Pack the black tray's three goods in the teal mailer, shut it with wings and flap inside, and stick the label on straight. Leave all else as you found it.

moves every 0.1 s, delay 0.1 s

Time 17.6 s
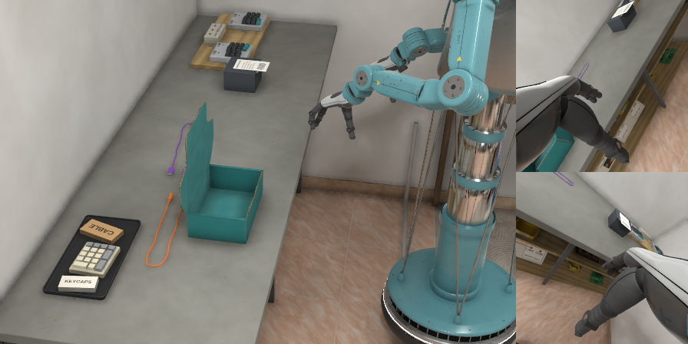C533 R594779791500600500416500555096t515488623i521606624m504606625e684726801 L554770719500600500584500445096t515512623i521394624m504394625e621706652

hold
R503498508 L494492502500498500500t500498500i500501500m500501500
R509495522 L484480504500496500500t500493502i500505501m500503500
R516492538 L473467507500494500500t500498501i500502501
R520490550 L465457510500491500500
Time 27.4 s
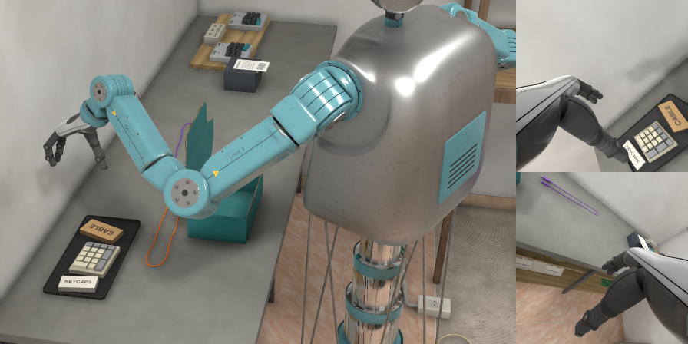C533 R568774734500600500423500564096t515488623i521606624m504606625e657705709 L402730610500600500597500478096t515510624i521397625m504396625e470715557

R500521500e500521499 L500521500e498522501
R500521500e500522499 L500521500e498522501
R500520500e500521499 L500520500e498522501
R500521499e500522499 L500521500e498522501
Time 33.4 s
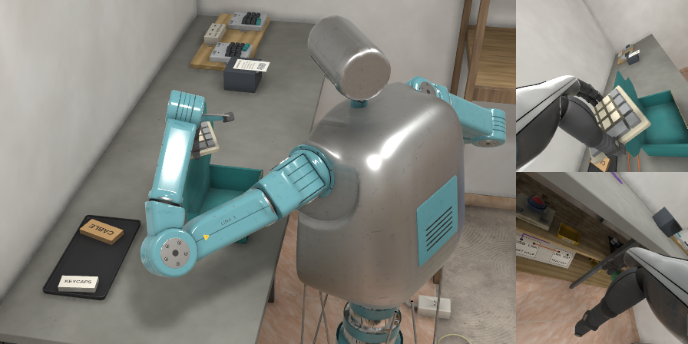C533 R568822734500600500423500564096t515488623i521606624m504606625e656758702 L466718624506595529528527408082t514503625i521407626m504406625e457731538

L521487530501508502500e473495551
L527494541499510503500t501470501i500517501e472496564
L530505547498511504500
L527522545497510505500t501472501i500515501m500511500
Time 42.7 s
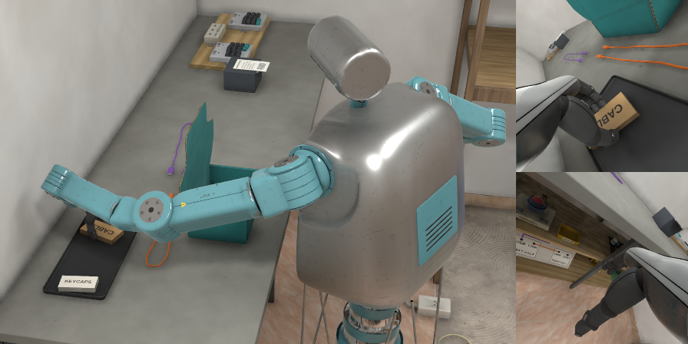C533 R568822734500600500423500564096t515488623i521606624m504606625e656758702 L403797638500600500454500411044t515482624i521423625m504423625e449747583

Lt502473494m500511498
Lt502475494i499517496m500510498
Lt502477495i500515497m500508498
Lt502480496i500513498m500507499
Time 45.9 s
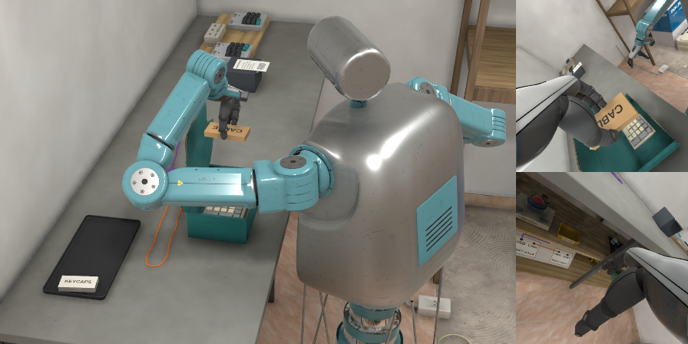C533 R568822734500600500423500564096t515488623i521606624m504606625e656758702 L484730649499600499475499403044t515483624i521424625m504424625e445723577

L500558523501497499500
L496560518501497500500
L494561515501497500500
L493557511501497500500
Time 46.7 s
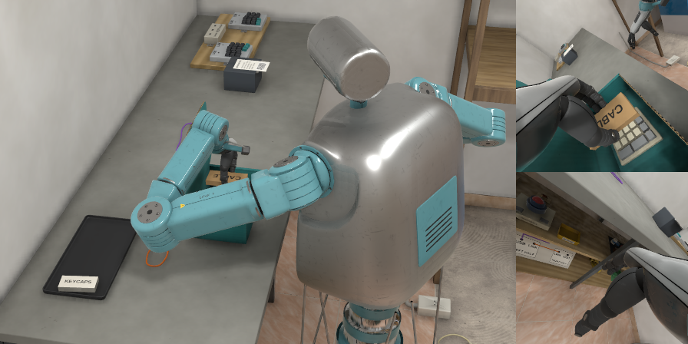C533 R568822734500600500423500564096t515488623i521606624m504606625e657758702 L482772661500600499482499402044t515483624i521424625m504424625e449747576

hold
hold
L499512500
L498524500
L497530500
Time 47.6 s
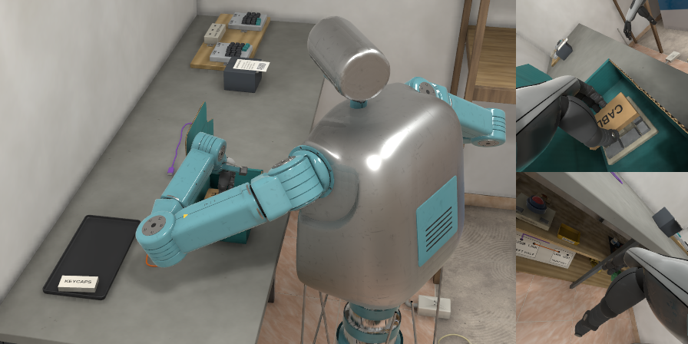C533 R568822734500600500423500564096t515488623i521606624m504606625e656758702 L480787662500600499482499402044t515483624i521424625m504424625e452754572

L499505500501499500500
hold
hold
hold
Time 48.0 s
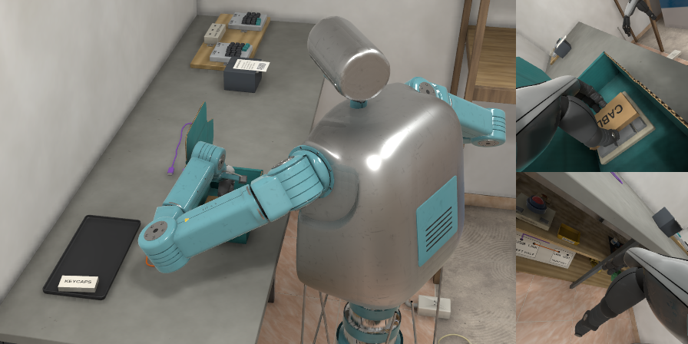C533 R568822734500600500423500564096t515488623i521606624m504606625e657758702 L480791661500600500483500401044t515483624i521424625m504424625e453756570

hold
hold
L500499501
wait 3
Lt500491499i500506499m500503499
Lt500499500i500501500m500501500
L500499500t500501500i500499500m500499500
L500498500t500501500i500498500m500498500
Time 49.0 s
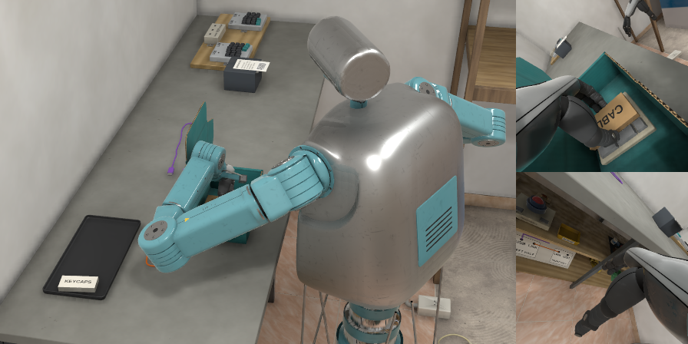C533 R568822734500600500423500564096t515488623i521606624m504606625e656758702 L480791662500600500483500401046t515485624i521424625m504423625e453756571

Lt500501500i500498500m500497500
L501496500t500502500i500497500m500497500
L502480500t500508500i500492500m500493500
L503462499t500506500
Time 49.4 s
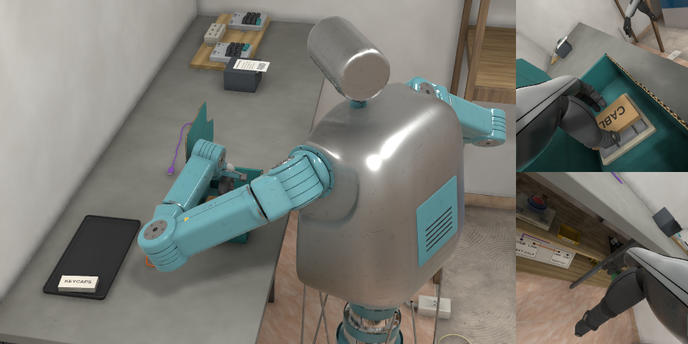C533 R568822734500600500423500564096t515488623i521606624m504606625e656758702 L480789662500600500483500401051t515487624i521421625m504420625e453756571

L504447497m500495500e489473511
L504438494499499500500
L504434492
L505434491500499500500
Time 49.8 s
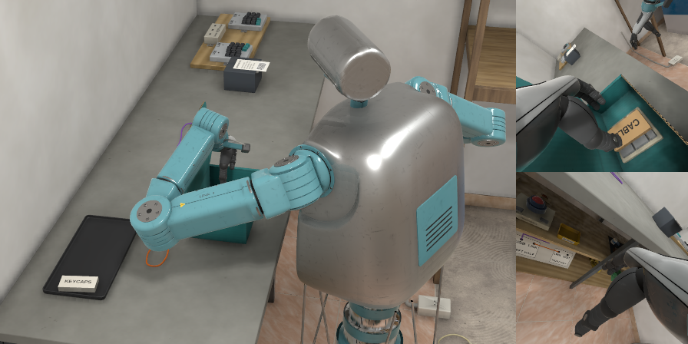C533 R568822734500600500423500564096t515488623i521606624m504606625e656758702 L482765660499600500484500401063t515492624i521414625m504414625e448745575

L505433490500499500500
L503434487
L497438480499499499500
L489445472499498499500
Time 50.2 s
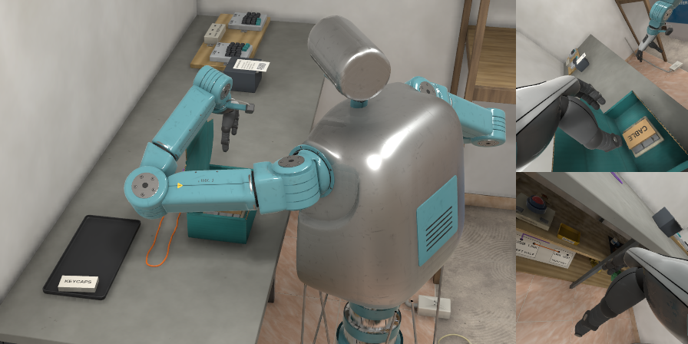C533 R568822734500600500423500564096t515488623i521606624m504606625e656758702 L483734653499600500485500401063t515492624i521414625m504414625e445726580

L479462461500498500500
L471479453
L464497449499499500500
L461511449499498499500
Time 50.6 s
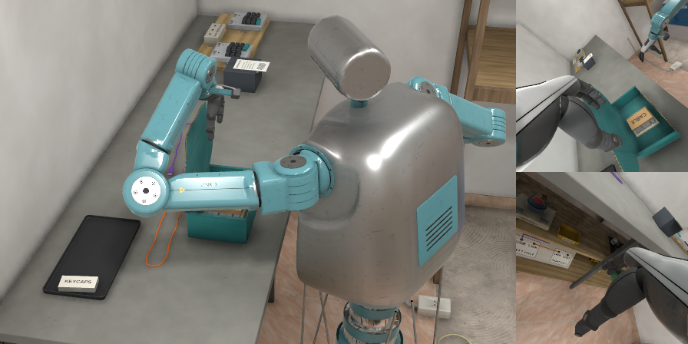C533 R568822734500600500423500564096t515488623i521606624m504606625e656758702 L474722637499600501487501401063t515492624i521414625m504414625e445722569

L458522453
L455529457
L453533462499499501500
L453536466499498501500
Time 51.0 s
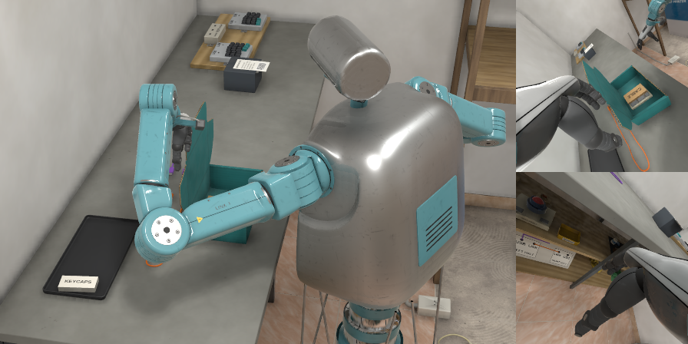C533 R568822734500600500423500564096t515488623i521606624m504606625e656758702 L456732617501600500489500401063t515492624i521414625m504414625e456726540

L453538470
L452539472500498501500
L452540474
L452541476
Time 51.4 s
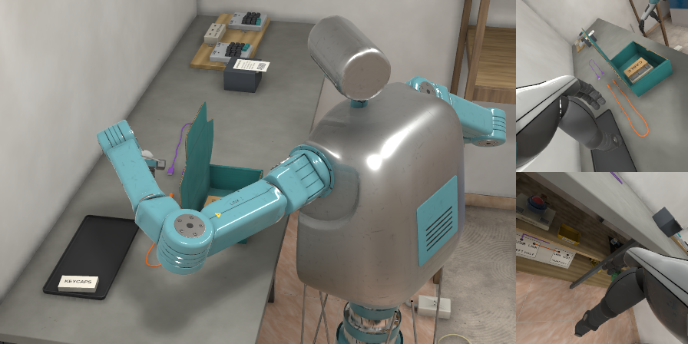C533 R568822734500600500423500564096t515488623i521606624m504606625e656758702 L432751603500600500492500400063t515492624i521414625m504414625e469717524

L452542478499499501500
L451543480499498500500
L452544481
L453543483500499501500e483527522
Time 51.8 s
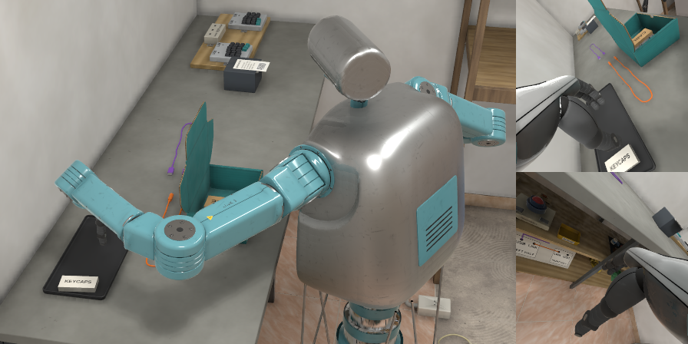C533 R568822734500600500423500564096t515488623i521606624m504606625e656758702 L411769593501600500494500400063t515492624i521414625m504414625e464727529

L460537486
L469528491499499501500
L483516496
hold
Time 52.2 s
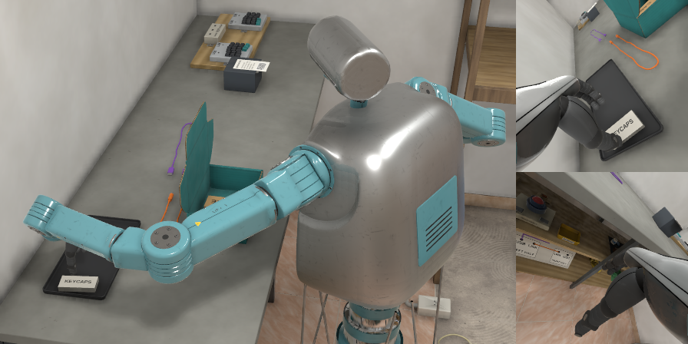C533 R568822734500600500423500564096t515488623i521606624m504606625e656758702 L399782589501600500495500400063t515492624i521414625m504414625e459734536

hold
hold
L500500501
hold
L500505501t500495500i500506500m500505500
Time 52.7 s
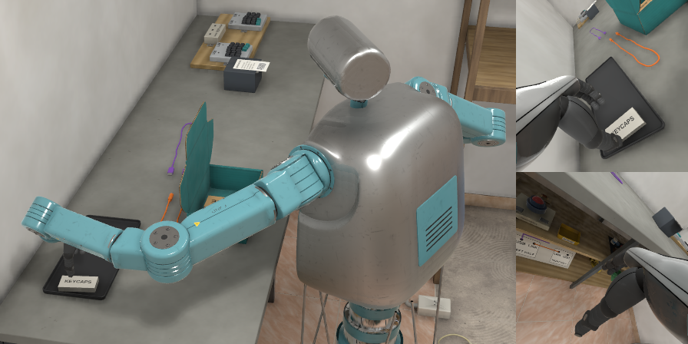C533 R568822734500600500423500564096t515488623i521606624m504606625e656758702 L398782589500600500495500400063t515492624i521414625m504414625e458735538

L501513501
L502520502t500495500m500505500
L501521502500499500500m500501500
L500520501t500491499i500505499m500503499
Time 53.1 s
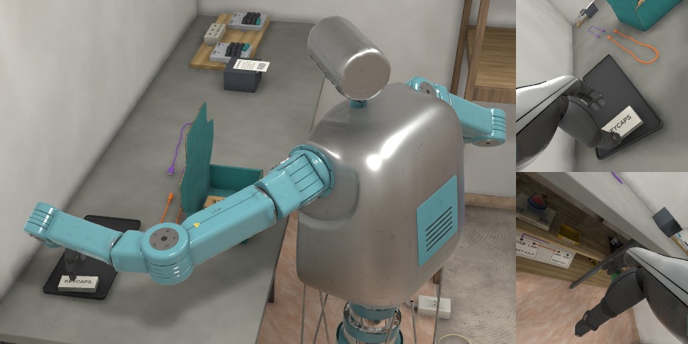C533 R568822734500600500423500564096t515488623i521606624m504606625e656758702 L398787589500600500495500400054t515488625i521420625m504419625e459736538

L500520500t500499500i500501500m500501500
L501516501t500494500i500504500m500503500
Lt500503500i500498500m500500501
L500501502i500498500
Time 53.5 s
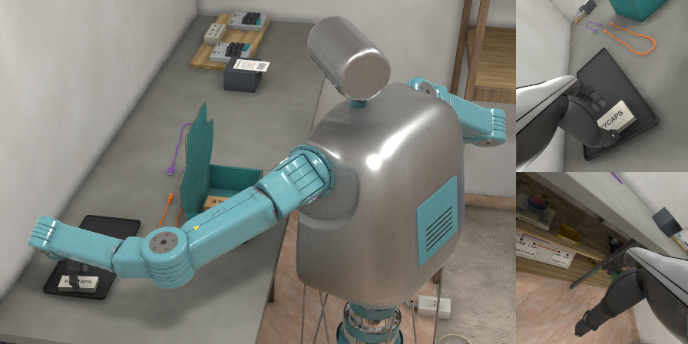C533 R568822734500600500423500564096t515488623i521606624m504606625e656758702 L399795589500600500496500400047t515484624i521422625m504421625e459739539

L500500503m500499500
L500502503
L500503502
L500503501
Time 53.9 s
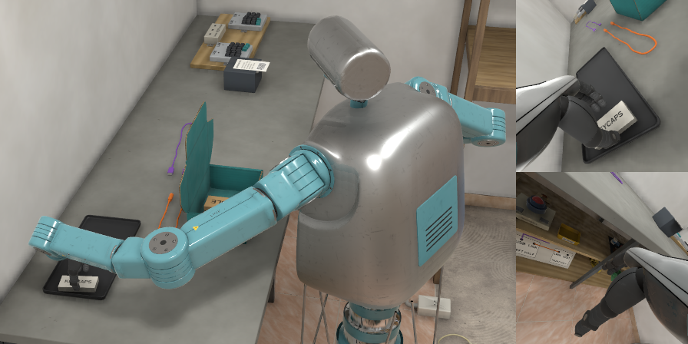C533 R568822734500600500423500564096t515488623i521606624m504606625e656758702 L399795591500600500496500400050t515486624i521421625m504421625e459739539

L500504501
hold
hold
hold
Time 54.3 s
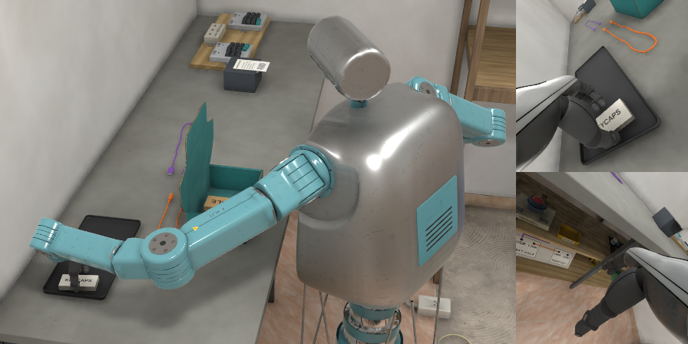C533 R568822734500600500423500564096t515488623i521606624m504606625e656758702 L399797591500600500496500400050t515486624i521420625m504421625e458740540

Lt500494500i500505500m500506500
Lt500489500i500511500m500511500
Lt500495500i500502500m500501500
Lt501487498i500507499m500503499
Lt502477494i499513497m500506497
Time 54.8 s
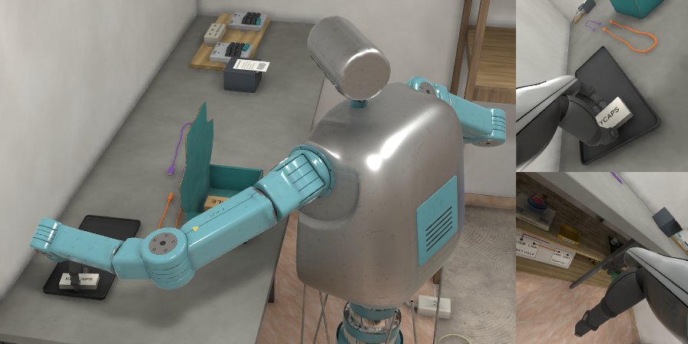C533 R568822734500600500423500564096t515488623i521606624m504606625e656758702 L399797591500600500496500400039t515480624i521426625m504426626e458740540

Lt502472492i499519496m500510497
Li499519495
Lt503473492i499520495m500511498
hold
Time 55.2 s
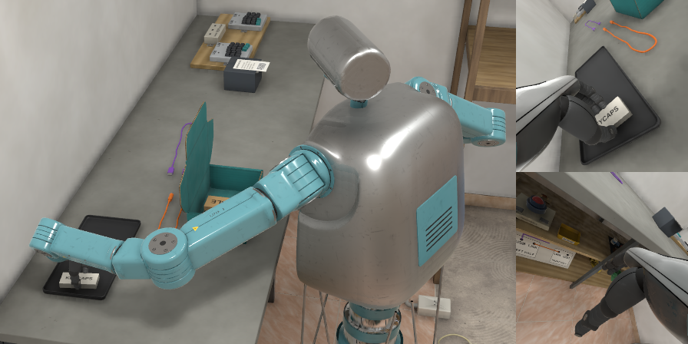C533 R568822734500600500423500564096t515488623i521606624m504606625e656758702 L399797591500600500496500400034t515476624i521428625m504427625e458740540

Lt503474492i500518495m500510497
L501493500t502475493i500517496m500508498
L502479500t502477493i500515496
L509469503t502479494i500514497m500507498
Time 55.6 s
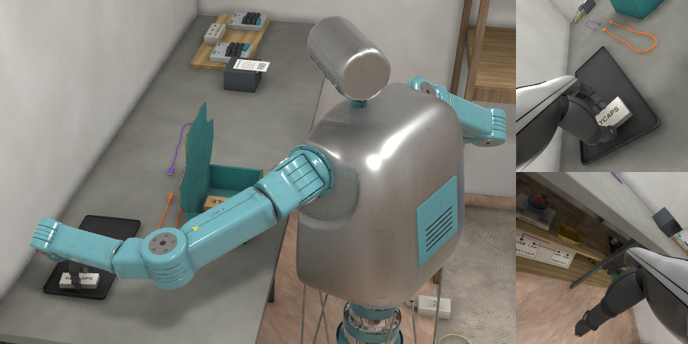C533 R568822734500600500423500564096t515488623i521606624m504606625e656758702 L399794591500600500496500400033t515477624i521428625m504428625e459738539

L520467508500501500500t502480495i500513497m500506498
L532467513t501481495i500512497
L540465515500502500500t501482495
L544463517
